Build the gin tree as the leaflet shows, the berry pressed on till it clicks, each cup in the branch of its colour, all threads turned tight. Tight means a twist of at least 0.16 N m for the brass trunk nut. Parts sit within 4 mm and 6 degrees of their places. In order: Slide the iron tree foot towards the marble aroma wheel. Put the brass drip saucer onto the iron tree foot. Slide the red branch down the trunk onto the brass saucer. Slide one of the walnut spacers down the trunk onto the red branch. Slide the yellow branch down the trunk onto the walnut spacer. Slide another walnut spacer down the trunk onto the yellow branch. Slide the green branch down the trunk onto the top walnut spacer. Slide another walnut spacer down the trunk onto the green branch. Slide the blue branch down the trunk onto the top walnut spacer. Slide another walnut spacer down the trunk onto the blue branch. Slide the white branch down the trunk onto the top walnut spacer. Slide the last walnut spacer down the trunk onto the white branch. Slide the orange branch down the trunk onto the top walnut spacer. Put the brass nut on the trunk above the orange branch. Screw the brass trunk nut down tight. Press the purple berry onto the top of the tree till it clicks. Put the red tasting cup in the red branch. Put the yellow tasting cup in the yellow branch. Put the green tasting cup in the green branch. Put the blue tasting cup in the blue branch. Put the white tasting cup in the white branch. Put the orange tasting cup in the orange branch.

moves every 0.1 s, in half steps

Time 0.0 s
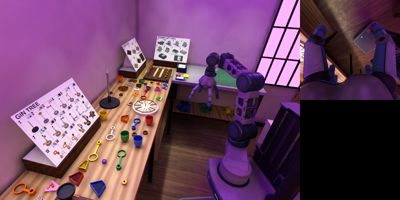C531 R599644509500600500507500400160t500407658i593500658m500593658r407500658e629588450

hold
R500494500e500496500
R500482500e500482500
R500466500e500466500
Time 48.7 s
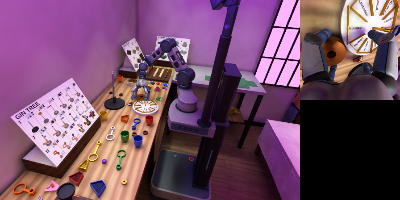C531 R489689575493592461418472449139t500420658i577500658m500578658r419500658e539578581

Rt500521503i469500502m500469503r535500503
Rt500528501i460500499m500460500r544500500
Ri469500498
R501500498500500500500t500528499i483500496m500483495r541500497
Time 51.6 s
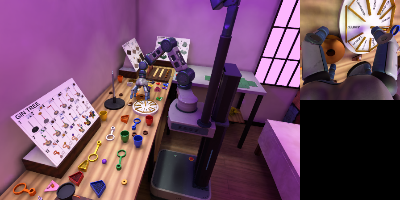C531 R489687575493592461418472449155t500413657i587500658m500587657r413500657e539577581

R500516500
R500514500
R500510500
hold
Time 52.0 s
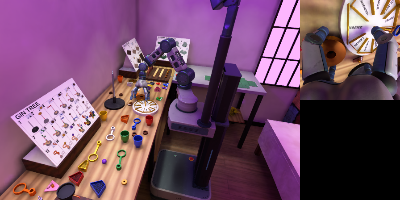C531 R489690575493592462418472449155t500413657i587500658m500587657r413500657e538579581

hold
R500504500
hold
hold
Rt500512500i489500500m500488500r512500500
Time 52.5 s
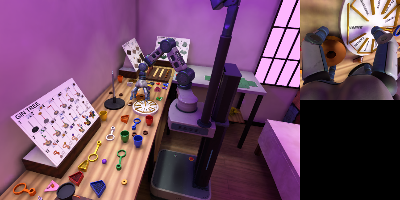C531 R488690575493592462418473449155t500413657i587500658m500587657r413500657e538578581

hold
R501504498t500508500i489500499
Rt500505502i491500502m500490502r513500503
Rt500516503i476500503m500475503r530500504
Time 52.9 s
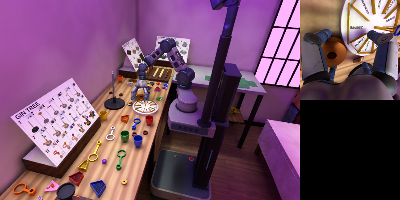C531 R488690575493592462418473449134t500421657i575500658m500574658r419500657e538579581

Rt500525503i465500502m500464501r542500502
Rt500526502i468500500m500468499r543500501
Rt500530499i475500495m500476495r546500497
Rt500523500i497500498m500497498r536500499
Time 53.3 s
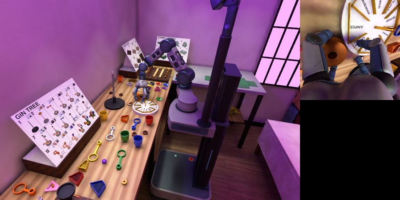C531 R488690576493592462419473449094t500424658i538500658m500537658r421500658e538579581

Rt500516500i515500500m500515500r526500500
Rt500511501i525500502m500524502r519500501
Rt500506501i526500501m500525502r513500502
R501494498t500505501i520500499m500519500r511500501
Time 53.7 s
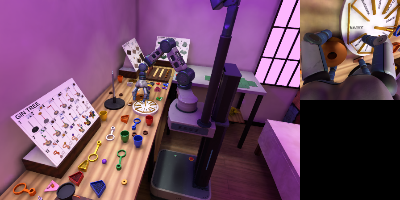C531 R489690575493592462419473449119t500422657i562500660m500560659r420500657e538579581

R501484498t500504501i514500499m500514500r509500502
R500472500496500500500t500503501i509500499m500510499r508501502
R501464503493500501500t500507501i501500500m500501500r514501502
R500462504488500502500t500512501i490500500m500490500r521501502
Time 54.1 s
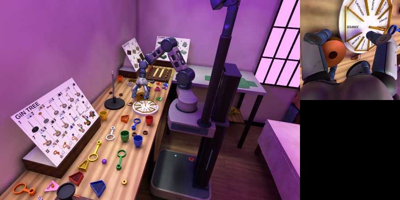C531 R489684575492591458419470450129t500421657i571500659m500570659r420500657e540577582

R500462506488500502500t500521501i477500500m500477499r533501501
R500462506487500501500t500527500i470500498m500470497r542501499
R501462507486500503500t500521501i484500499m500484499r534501501
R501462507488500504500t500514502i503500501m500503501r525501502
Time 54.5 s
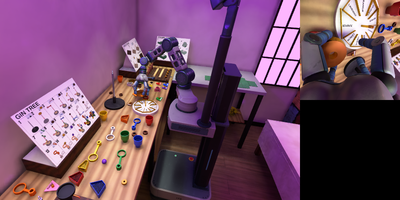C531 R489676576491586450419464453101t500424657i546500658m500544658r420500657e542577585

R501464507488500502500t500509502i516500502m500516502r519501502
R500470504488500502500t500507501i519500501m500519501r515501502
R498478504491500501500t500506501i516500500m500516500r511501502
R499488502496500500500t500505501i513500499m500513499r509501501
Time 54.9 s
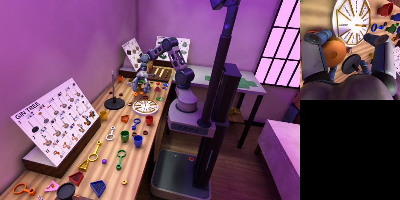C531 R489671577490582444420460456123t500422657i566500660m500564659r420500657e542578587

Rt500504501i510500499m500510499r508501501
R500498500t500508501i501500500m500501500r513501502
Rt500514501i490500500m500490500r521501502
Rt500522501i476500499m500477499r533501501
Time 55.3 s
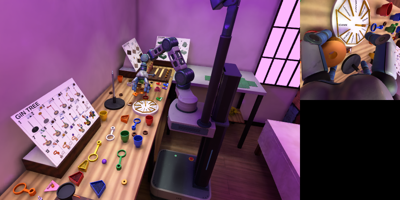C531 R489670577490582443420460456122t500423657i566500659m500564659r420500657e542578588

R497498503502504501500t500525501i473500498m500473498r539501500
R488498508502510501500t500518501i488500499m500488499r531502501
R476496516500520500500t500512502i506500501m500505501r523502502
R460496524500534500500t500509501i517500501m500516501r518502502
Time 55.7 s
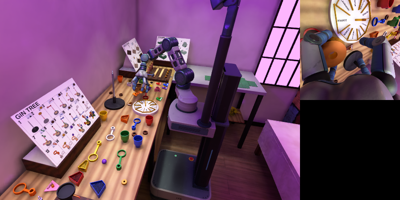C531 R485670580483582445415460465109t500423657i552500659m500550658r420500657e542578588

R449494533500544500500t500506501i518500501m500518501r514502502
R445494538499550502500t500505501i515500500m500515500r511502502
R445496544499552502500t500504501i511500499m500512499r509502501
R444496546498552504500t500504501i509500499m500509499r507502501
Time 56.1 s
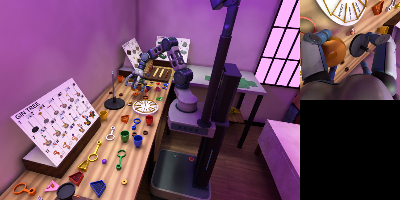C531 R474669587467581452409459494126t500421657i569500659m500567659r420500657e542578589

R446496547498550504500t500508501i500500499m500501500r513502502
R448496548498550504500t500514502i490500501m500490501r521502502
R449496550498550504500t500521501i478500500m500478500r531502501
R451496551500552504500t500521501i479500500m500478499r533502501
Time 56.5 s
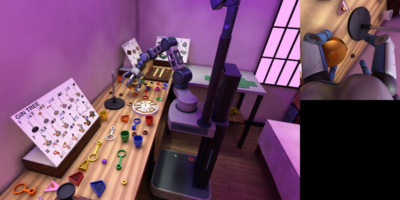C531 R461669599448579468415457532115t500423657i558500659m500557659r421500657e540577589

R453498552500552506500t500517502i490500500m500490500r528502502
R453498550500550506500t500511501i505500500m500505500r521502502e495500491
R453498550499550508500t500508501i514500500m500514501r516502502
R453498550501550509500t500506501i516500500m500516500r512502502
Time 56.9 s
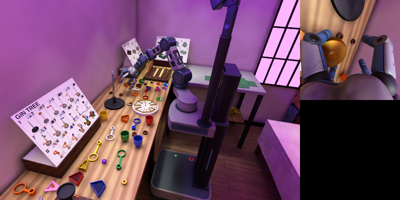C531 R450669611436576488435454560117t500422657i560500659m500559659r420500657e538577587

R452500547502550512500t500505501i514500499m500514499r510502501
R453500546502548512500t500504501i510500499m500510499r508502501
R457500541504548517500t500506501i505500499m500505499r510502501
R458502534505546519500t500510501i497500500m500497500r515502502
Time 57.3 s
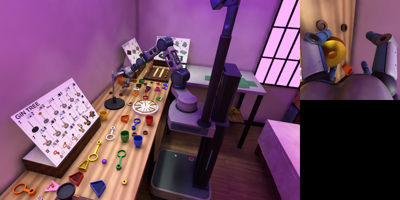C531 R442669620429570509460449577129t500421657i571500659m500570658r420500657e533577584

R461504527508540527500t500515502i488500501m500488501r523502502
R466504520511534535500t500518502i483500501m500483501r527502502
R478504511513526536500t500515501i489500500m500489500r524502502
R488502502513514536500t500510501i501500500m500501500r519502502
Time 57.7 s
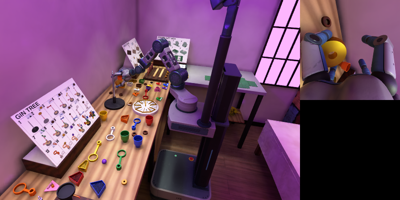C531 R434669625419548534496438578113t500423657i557500659m500555659r420500657e524580582

R497502497516506535500t499507501i509500500m500509500r514503502
R508504497516502535500t500505501i512500500m500512500r511502502
R509504493516500535500t500504501i511500499m500511499r509502501
R514504493516500535500t500503501i509500499m500509499r508502501
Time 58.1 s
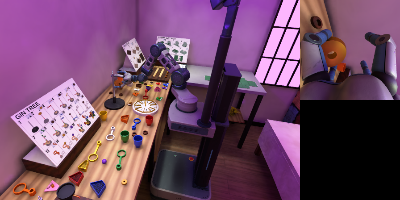C531 R434670624410522539514431571127t500421657i569500659m500568659r420500657e521589587

R516504493513500531500t500507501i502500500m500502500r513502502
R515504495511500526500t500512501i492500500m500492500r519502502
R510502498508500518500t500519501i481500500m500481500r528502502
R503500497t500522501i477500499m500477499r534502501
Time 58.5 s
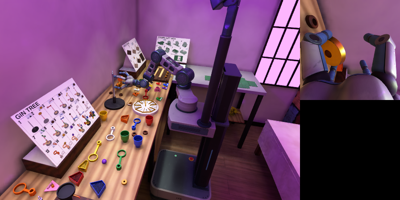C531 R437670624409504541526429566116t500424657i560500659m500559659r422500657e522602592

R499498497501498503500t500516502i489500500m500489500r526502502
R500498500t500511502i504500501m500504501r519502502
Rt500507502i514500501m500514501r514502502
Rt500504501i517500500m500517500r509502502
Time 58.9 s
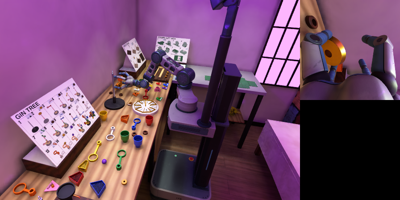C531 R437670623408504540526429566117t500423658i561500660m500559659r422500657e523603592

R496500505t500503500i514500499m500514499r507502501
R493500512t500503500i511500499m500510499r506502501
R490502520t500507501i501500500m500501500r511502502
R486502524498500499500t500512502i492500501m500492501r517502502
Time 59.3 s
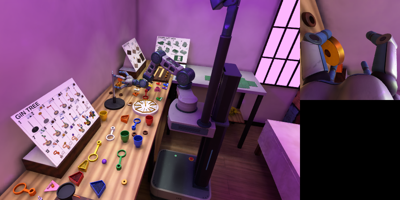C531 R435671626408504540526429566129t500422657i572500659m500570659r422500657e523605593

R482502527t500518501i482500500m500482500r525502501
R482504527499500497500i483500500m500483500r527502501
R490510520500500496500t500515501i491500499m500491499r524502501
R498514510499500493500t500510501i504500500m500504500r517502501
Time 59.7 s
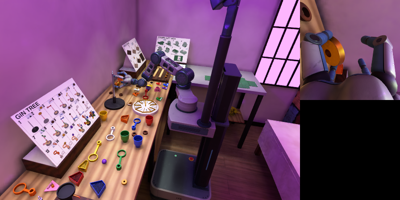C531 R432673631408506540524429567110t500424657i555500659m500553659r422500657e522606595

R508512501495500491500t500507501i511500500m500511500r513502501
R516506493494500489500t500504501i514500500m500514500r510502501
R521506491495502487500t500502501i512500500m500512500r508502502
R520510493496502488500t500502500i509500499m500510499r506502501
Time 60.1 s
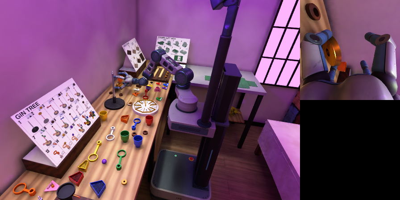C531 R435675630409515540519430569126t500422657i569500659m500567659r422500657e523602594

R516512492495500487500i507500499m500507499r505501501
R516514493495500487500t500507501i499500500m500499500r510502502
R513516495495500487500t500512502i489500501m500489501r518500502
R511520494495500487500t500499500i502500499m500504499r499500499
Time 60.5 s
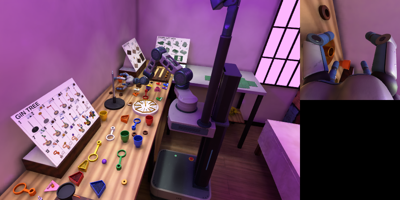C531 R438678629411525539512431572116t500431659i567500659m500566659r434500659e523598593

R509522495494500489500t500496499
R507520499494500489500
R504514500497500492500m500504499
R503506499
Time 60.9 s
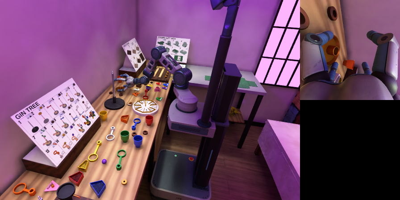C531 R440681628413531538508433574128t500427658i574500658m500574657r426500657e523596593

hold
R500500500500500500500
hold
Rt500497500
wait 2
R500490500
R502478501499498497500
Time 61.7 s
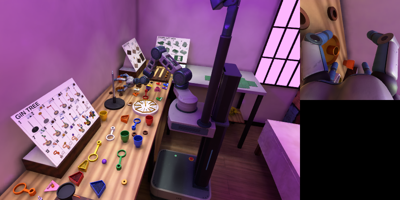C531 R440681628413531538508433574131t500424658i574500658m500574657r426500657e523595593

R513468499494494482500t500501500
R528472496491490464500
R538488492487484453500
R542506492482480449500
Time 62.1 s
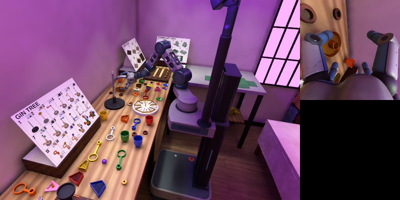C531 R445677627419551529489438578130t500425658i574500658m500574657r426500657e531583588

R536510496485482457500
R526508495489486469500
R510504496494494482500
hold
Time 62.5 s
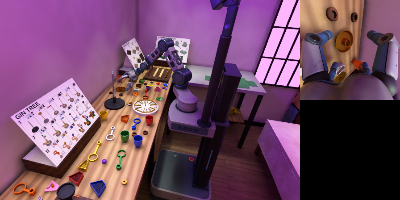C531 R451679626431570517468450580130t500425658i574500658m500574657r426500657e535580587

R500500500
hold
hold
R496502500t500512500i489500500m500487500r513500500
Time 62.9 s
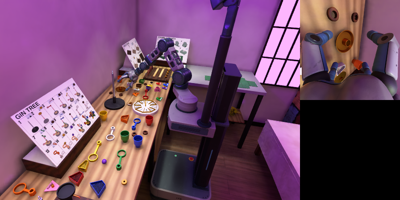C531 R451679626432571517468450580130t500425658i574500658m500574657r426500657e534580587

R488504502
R485506505t500512500i489500500m500488500r513500500
R485506505t500512500i489500500m500488500r512500500
R486506503t500512500i489500500m500488500r512500500
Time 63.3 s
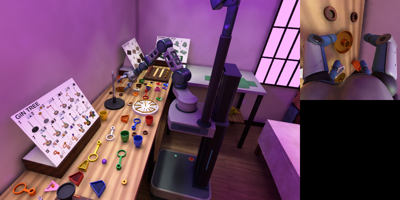C531 R448680627432571517468450581102t500440658i562500658m500561657r440500657e532581588

R484506502t500512500i489500500m500488500r512500500
R484508502t500512500i488500500m500488500r512500500
R486508503t500505500i488500500m500490500r510500500
R485506505t500505500i495500500m500495500r505500500
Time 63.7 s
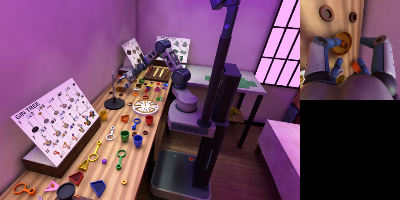C531 R445682627432571517468450580074t500454658i549500658m500547658r454500657e529583589

R483506504t500503500i494500500m500496500r504500500
R479510504t500505499i495500499m500495499r505500499
R474514506t500510497i485500496m500486496r514500496
R472522506t500501500i498500500m500499500r501500500
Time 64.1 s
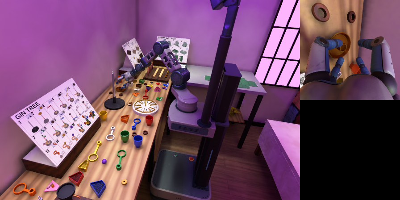C531 R441684628432571517468450580061t500460657i541500657m500540657r460500656e526586590

R472526506499498502500t500498501r497500501
R481526503
R492520503500500500500
R497510501
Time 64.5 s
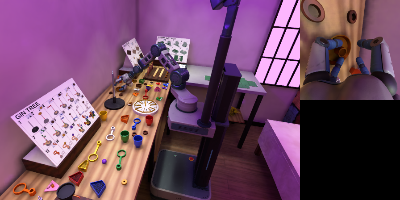C531 R436689629431571516468450580065t500458658i542500658m500542657r458500657e522591592

hold
hold
hold
R501500498t500506500i493500500m500494500r506500500
Rt500512500i487500500m500488500r512500500
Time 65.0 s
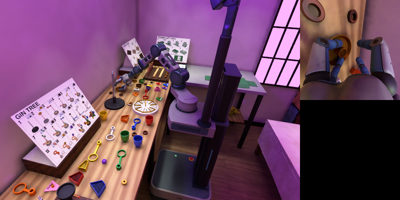C531 R436689629431571516468450580060t500461658i539500658m500540657r460500657e521591592

Rt500512500i487500500r512500500
Rt500502499i497500499m500498499r503500499
Rt500506496i489500494m500490495r510500495
Rt500515492i478500488m500478489r524500488
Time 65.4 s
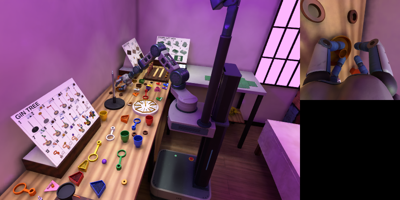C531 R436690629431571516468450580042t500468656i527500655m500529655r468500656e521591592

Rt500521489i469500482m500469483r532500482
Rt500519491i478500487m500477487r530500484
Rt500521491i487500493m500487493r532500484
Ri492500497m500491497
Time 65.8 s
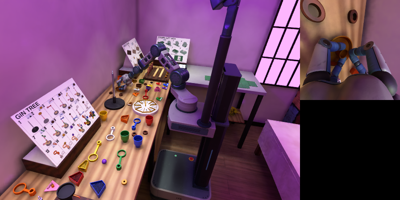C531 R436690629431571516468450580021t500470655i509500646m500511647r470500655e521591592

Rm500491496
hold
Ri491500495m500490494r532500483
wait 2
R500496500
hold
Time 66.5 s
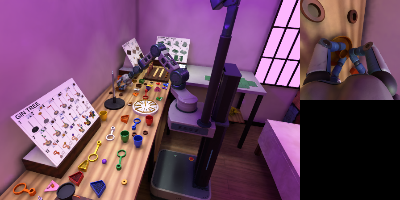C531 R436689629431571516468450580021t500470655i509500648m500511648r470500656e521591592

hold
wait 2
R501496498
R501486498
R501472498
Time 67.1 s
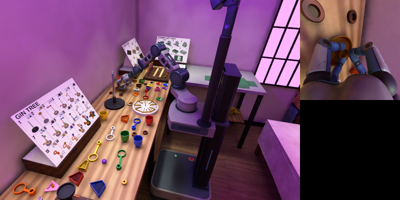C531 R436688629431571516468450580021t500470655i509500648m500511648r470500656e522590591

R502444496
R505420489503498499500
R508400475505492498500
R510392461507488499500
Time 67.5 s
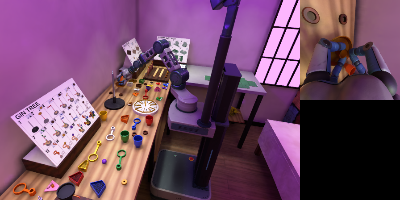C531 R437673627431571516466449579021t500470655i509500648m500511648r470500656e527581586

R509390452508488497500t500520492i491500494r533500482
R508392445506486496500
R506394440503486497500e551462454
R504396439501486498500
